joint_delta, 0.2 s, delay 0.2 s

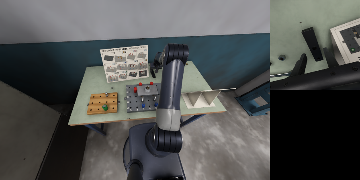R joints 11 58 63 6 43 162, 686 -103 48, 31 2 -95, -5 100 0, 48. Torso joints 530. Base. Head -5 55. Camera 14 147 695, 57 -5 -82, -8 -100 0

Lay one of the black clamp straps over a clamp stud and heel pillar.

R499508502500489499500 B500500500
